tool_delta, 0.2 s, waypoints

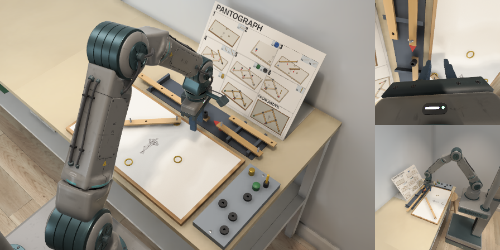R 12 971 851, 0 100 0, -48 0 -87, 32. Camera 1853, -1 76 65, 100 2 0

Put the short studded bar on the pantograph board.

R561479500500500515504
